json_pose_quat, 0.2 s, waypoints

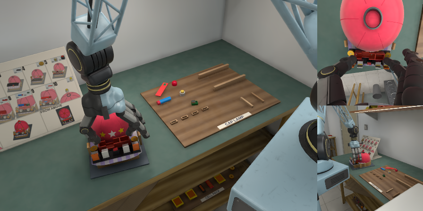R 569 229 111, 0 -1 -100, -50 -87 1, 77, tips 0 -51 176, 30 98 175, 0 49 178, -30 97 175. Camera 77 481 656, 56 -52 -64, -71 -70 -6
{"arm": {"position": [0.569, 0.229, 0.111], "rotation": [0.003, 0.966, -0.258, 0.000], "gripper": 0.077, "thumb": [0.000, -0.051, 0.176], "index": [0.030, 0.098, 0.175], "middle": [0.000, 0.049, 0.178], "ring": [-0.030, 0.097, 0.175]}}

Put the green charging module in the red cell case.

{"arm": {"position": [0.569, 0.229, 0.120], "gripper": 0.079, "thumb": [0.000, -0.052, 0.177], "index": [0.030, 0.115, 0.165], "middle": [0.000, 0.051, 0.178], "ring": [-0.030, 0.114, 0.165]}}
